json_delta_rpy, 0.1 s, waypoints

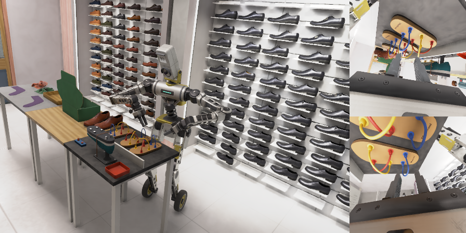R 350 -44 173, -5 52 -85, -100 -10 0, 33. L 366 156 166, 6 -77 -63, 100 10 -2, 33. Base. Camera 1879 913 944, -85 -39 -36, -45 89 10

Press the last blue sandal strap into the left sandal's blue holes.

{"right": {"position": {"x": -0.9, "y": -0.1, "z": -0.6}, "rotation": {"roll": -0.2, "pitch": 0.0, "yaw": -0.2}}, "left": {"position": {"x": -0.7, "y": 2.4, "z": 0.4}, "rotation": {"roll": -0.3, "pitch": -0.1, "yaw": 0.0}}, "base": {"forward": 0.1, "left": 0.0, "turn_left": 0.0}}
